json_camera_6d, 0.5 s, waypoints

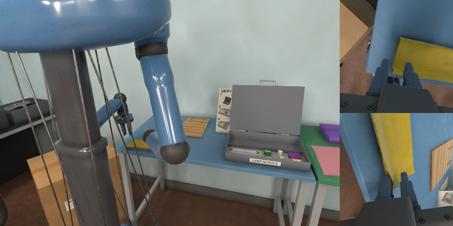R -39 199 1229, 24 36 90, 15 -93 34, 18. L -264 125 1330, 14 93 33, 96 -4 -27, 30. Base. Camera 647, -6 -93 -35
{"right": {"position": [-0.039, 0.199, 1.229], "rotation": [-0.959, -0.049, 0.280, 0.146, -0.930, 0.337], "gripper": 0.018}, "left": {"position": [-0.264, 0.125, 1.330], "rotation": [0.241, -0.354, 0.904, 0.961, -0.044, -0.274], "gripper": 0.030}, "base": [0.000, 0.000, 0.000]}

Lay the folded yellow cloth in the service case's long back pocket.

{"right": {"position": [-0.046, 0.191, 1.205], "rotation": [-0.928, -0.124, 0.351, 0.251, -0.904, 0.346], "gripper": 0.030}, "left": {"position": [-0.264, 0.126, 1.330], "rotation": [0.242, -0.359, 0.901, 0.961, -0.039, -0.274], "gripper": 0.030}, "base": [0.000, -0.001, 0.000]}
